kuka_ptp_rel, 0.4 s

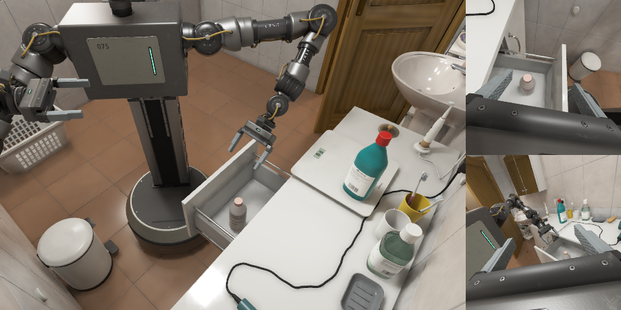R joints 53 30 -11 132 -65 21 -83, 394 -65 1245, -9 99 -7, 99 9 -5, 110. L joints 33 100 -74 136 -7 0 -118, 352 363 938, 51 -57 -64, -75 -66 0, 110. Torso joints 742. Camera 1027 257 1700, -67 7 -74, 9 100 1

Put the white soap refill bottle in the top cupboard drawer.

END
